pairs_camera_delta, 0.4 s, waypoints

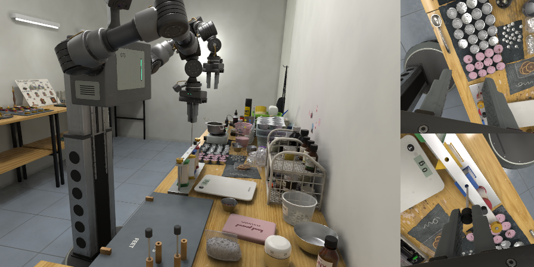R -33 -60 1122, -3 97 25, -82 -17 54, 14. L 64 -251 1423, -4 97 24, 74 19 -65, 40. Base. Camera 461, 4 -97 -24

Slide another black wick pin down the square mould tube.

R: position x=-2 y=+62 z=+15 rotation rx=+0.0 ry=+0.2 rz=-0.7 grip=-14 | L: position x=+0 y=+0 z=+0 | base forward=+0 left=+0 turn_left=+0.0
